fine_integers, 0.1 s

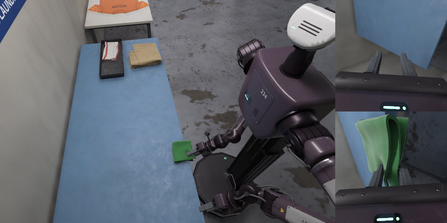R 335 -26 6, 82 4 -57, -57 -3 -82, 32. L 362 313 227, 71 3 -71, -71 -4 -71, 40. Base. Camera 540 447 1105, -8 -60 -80, -99 13 0
33528,-2619,600,-16760,15971,-8346,3246,36180,31337,22667,-17974,17096,-7124,4005,0,0,0

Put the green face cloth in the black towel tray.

33503,-2578,751,-16796,16006,-8317,2675,36177,31319,22674,-17976,17098,-7119,4005,14,3,-1
